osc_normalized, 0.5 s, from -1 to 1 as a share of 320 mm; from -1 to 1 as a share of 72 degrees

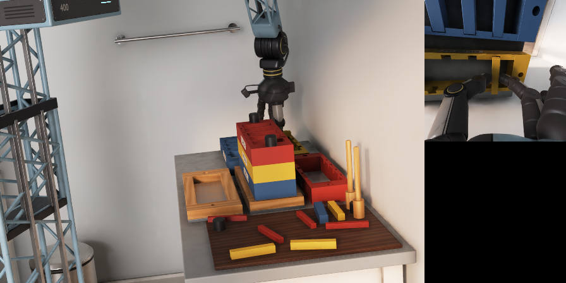R 515 526 66, -5 13 -99, -43 89 13, 13, tips 0 -19 175, 30 115 165, 0 17 178, -30 115 165. Base. Camera 1041 -1423 537, -35 91 -24, 94 33 -9

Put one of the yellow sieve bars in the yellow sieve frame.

[-0.003, 0.007, -0.014, -0.048, -0.020, 0.000, 1.00, 0.000, 0.000, 0.000, 0.000, 0.000, 0.000, 0.000, 0.000, 0.000, 0.000, 0.000, 0.000, 0.000, 0.000, 0.000]
